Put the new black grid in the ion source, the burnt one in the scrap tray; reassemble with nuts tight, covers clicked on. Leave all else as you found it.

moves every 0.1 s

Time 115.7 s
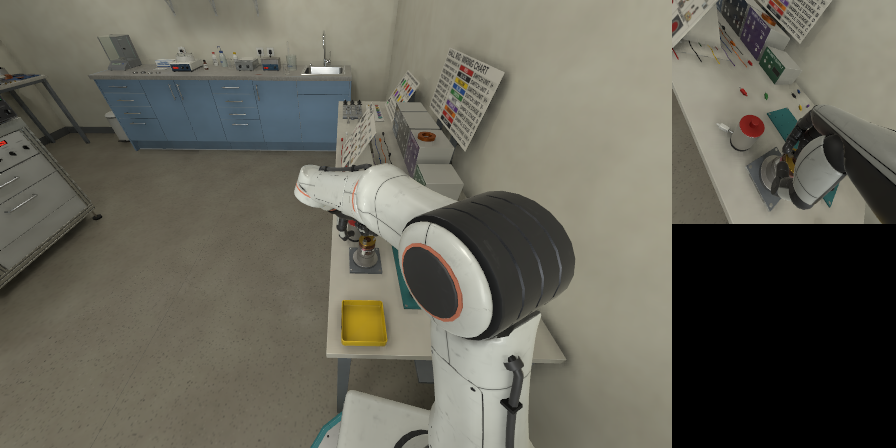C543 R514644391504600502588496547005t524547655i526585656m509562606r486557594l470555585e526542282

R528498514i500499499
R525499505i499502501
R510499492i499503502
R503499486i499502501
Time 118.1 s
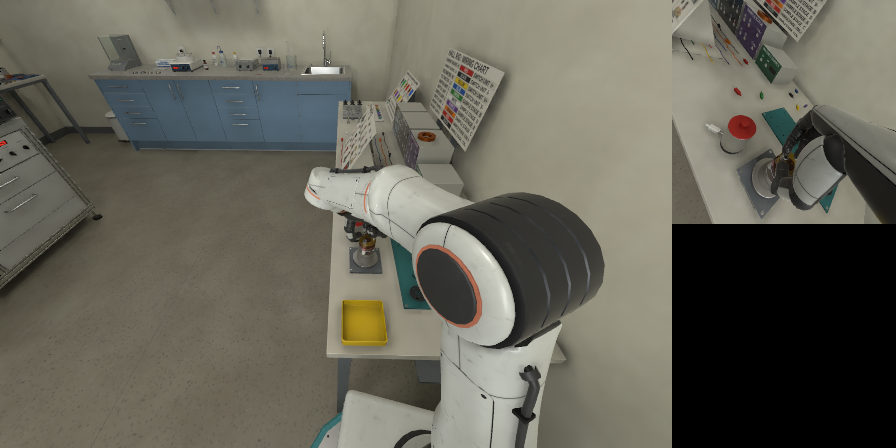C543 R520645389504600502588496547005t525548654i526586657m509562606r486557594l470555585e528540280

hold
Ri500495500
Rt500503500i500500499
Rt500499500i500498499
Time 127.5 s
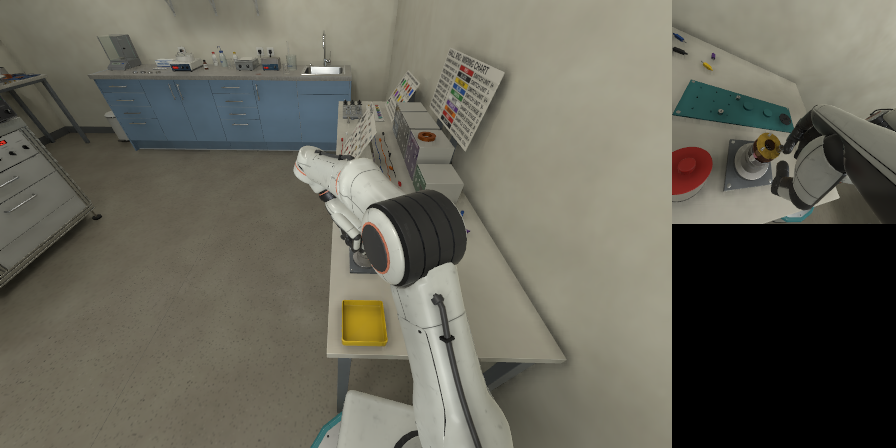C543 R515645380504600497585495447005t524548654i525587656m509561605r486557594l470556585e520555302

R509498506
R507498508i500498500
R506499509
R506499508i501494498
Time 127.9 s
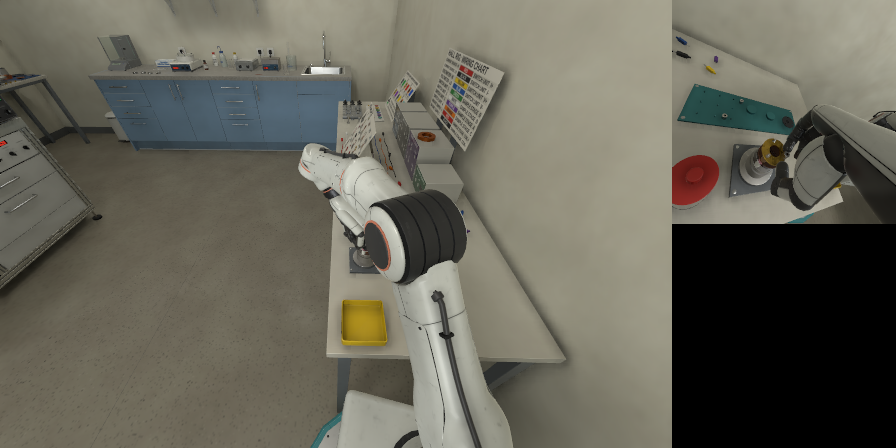C543 R518645383504600498585496447007t524547654i524590658m509561605r486557594l470556585e520556303

R507499505i501493498
R510499495i501494498
R512499486i501495498
R507498484i500501500
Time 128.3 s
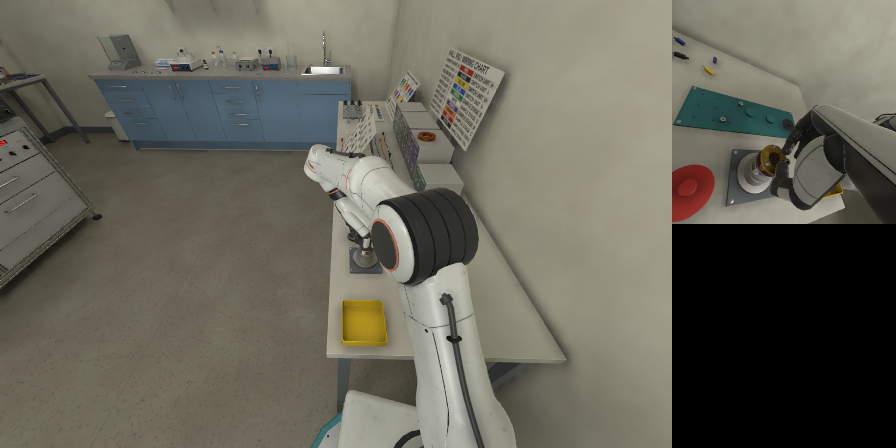C543 R521645380503600498585496448006t525545655i526583656m509561605r486557594l470556585e522554302

R500498487
R499500487t498504499
R501500487
R502499487t499507498
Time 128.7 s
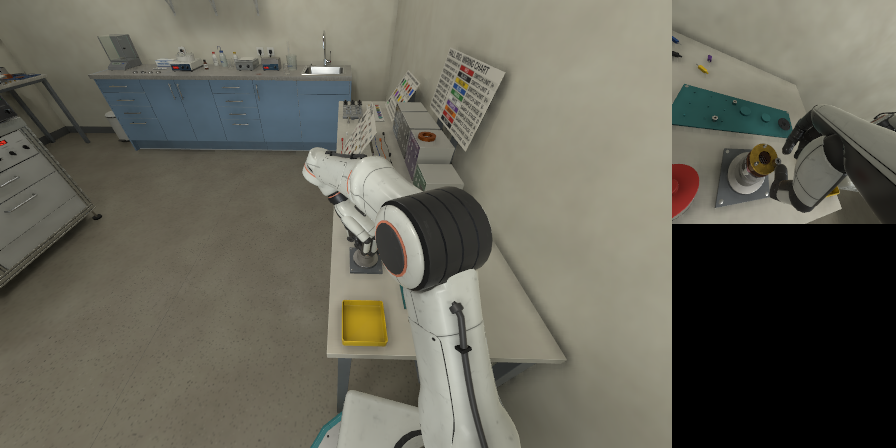C543 R521645376504600498585496448009t524543656i525585656m509561605r486557594l470556585e523551298

R499499490t500508498
R485499503
R474499514t501500500
R485500515t500498500
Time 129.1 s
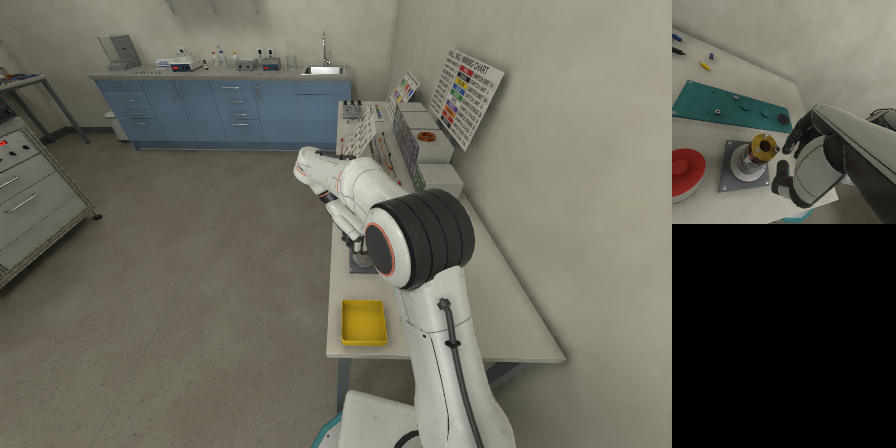C543 R514645378504600498585495448003t524549654i525585656m509562605r486557594l470556585e520553300

R502500510
R511499508
R511499510t500499501
R510499511
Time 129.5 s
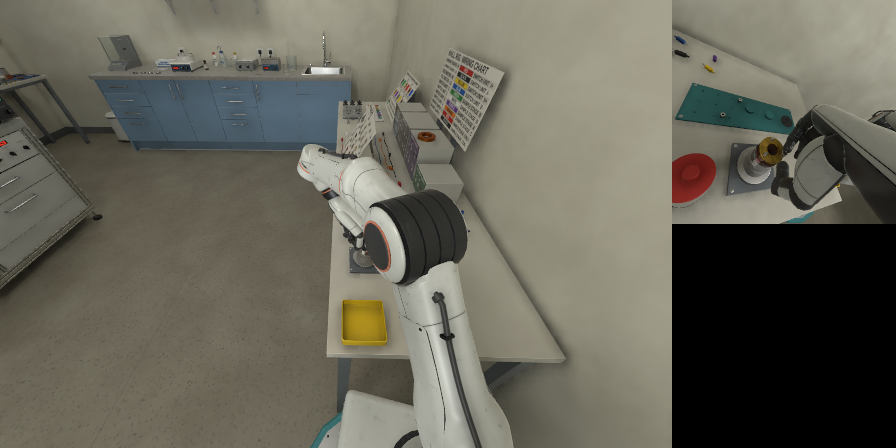C543 R517645382504600498585495447007t524548654i524590658m509562605r486557594l470556585e520555303

R508499509i501495498
R510499498i501495498
R513499487i500496498
R508498484i500499500
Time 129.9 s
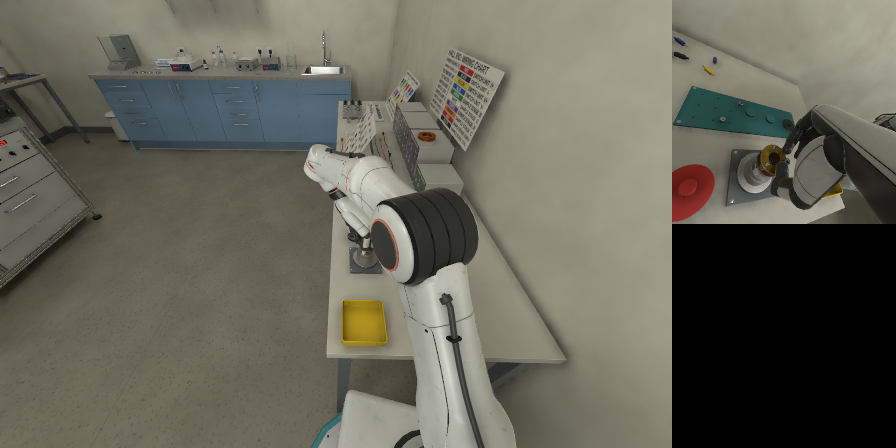C543 R521645380503600498585496448007t525545656i525585656m509561605r486557594l470556585e522554302

R500498487i500501500
R499500487t499504498
R502500487
R502499487t499506497
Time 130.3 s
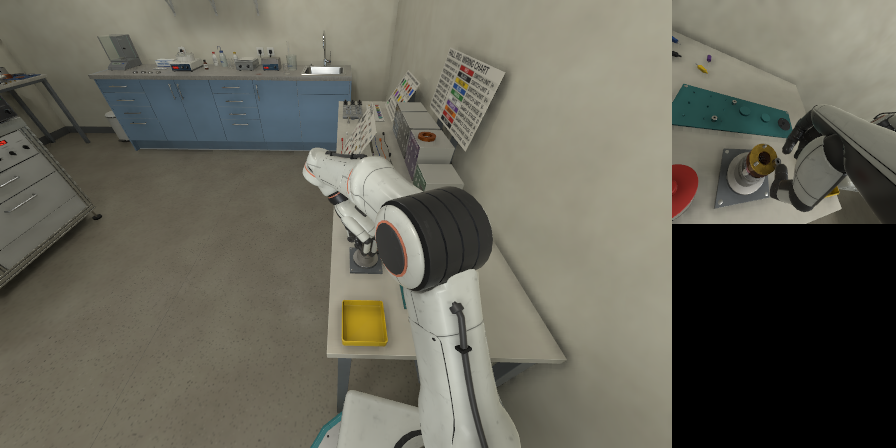C543 R521645376504600498585496448009t524543656i525586656m509561605r486557594l470556585e523551298

R498498491t500507497
R485498503
R475499514t500501500
R485501515t500498501
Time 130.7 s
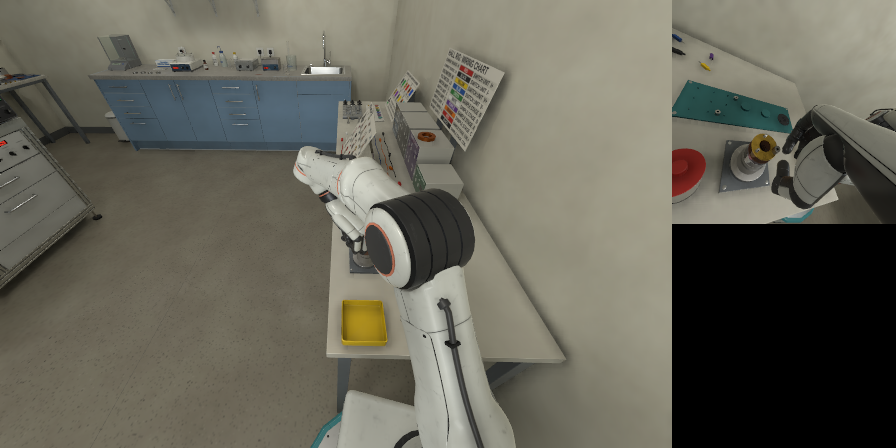C543 R514645378504600498585495448003t524549654i525586656m509561605r486557594l470556585e520553300

R502500510
R511499508
R511498509i500499500
R510499511
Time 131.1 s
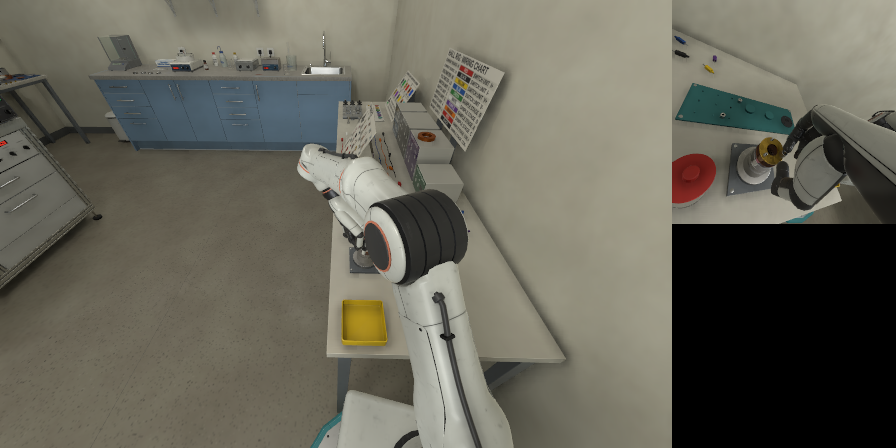C543 R517645382504600498585496447007t524548654i524590658m509561605r486557594l470556585e520555303

R508499509
R510499498i501495498
R513499487i500496499
R508498484i500499500
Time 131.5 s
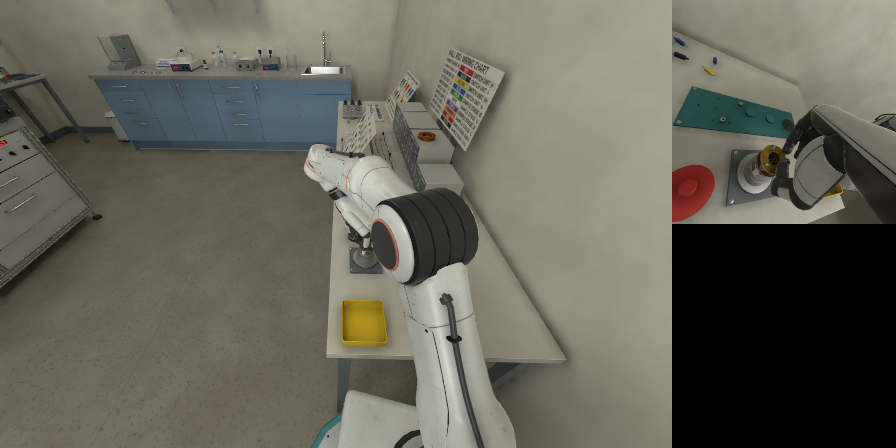C543 R521645380503600498585496448007t525545655i525585656m509561605r486557594l470556585e522554302

R500498487
R499500487i500501500
R501500486t499505498
R502499487t500506498
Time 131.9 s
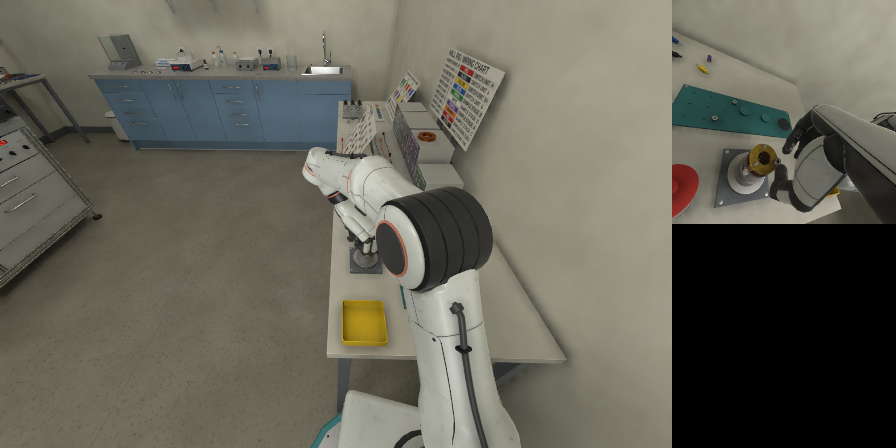C543 R521645376504600498585496448009t524544656i525586656m509561605r486557594l470556585e523551298

R499499490t500508498
R485499503
R474499515t500501500
R485500515t500498500
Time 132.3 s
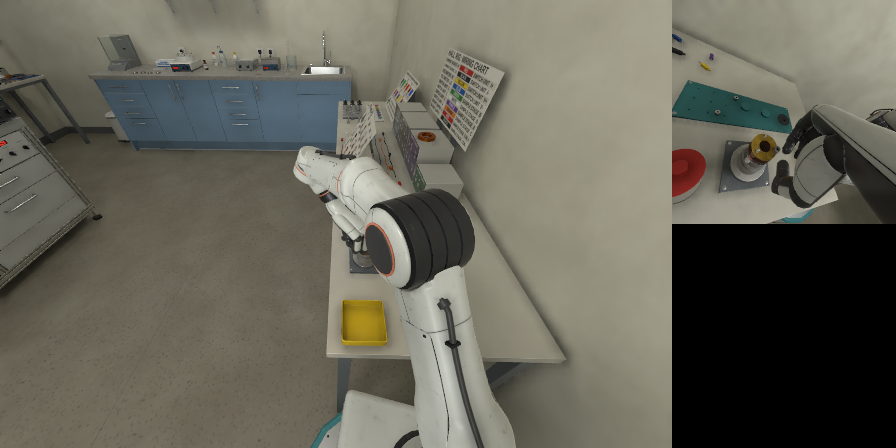C543 R514645378504600498585495448003t524550654i525586656m509561605r486557594l470556585e520553300

R502500510
R511499508
R511499509t500499501
R509499511
